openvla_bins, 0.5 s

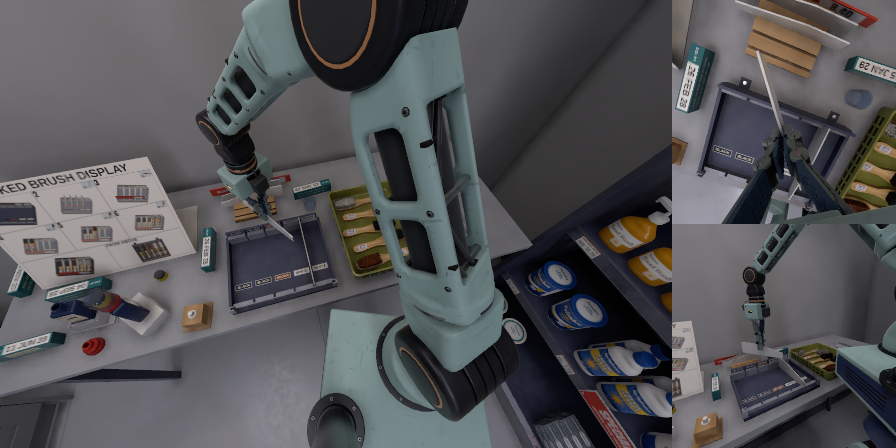R -198 -31 668, 0 53 85, 62 -67 41, 2. Base. Camera 695, 0 -53 -85

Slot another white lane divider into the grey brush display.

153 159 112 128 165 186 0 128 128 128
